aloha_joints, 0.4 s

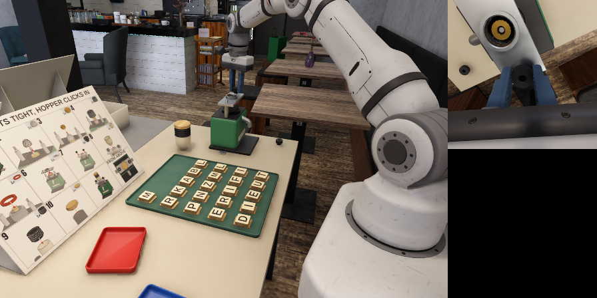R joints 35 52 57 0 71 -117, 636 -400 203, 0 0 -100, 99 -13 0, 25. Torso joints 506. Base. Camera 107 525 500, 47 -75 -46, -84 -54 2
[0.609, 0.909, 0.996, 0.004, 1.234, -2.046, 0.22, 0.506, 0.000, 0.000, 0.000]

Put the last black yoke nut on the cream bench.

[0.607, 0.905, 0.998, -0.002, 1.231, -2.886, 0.13, 0.506, 0.000, 0.000, 0.000]
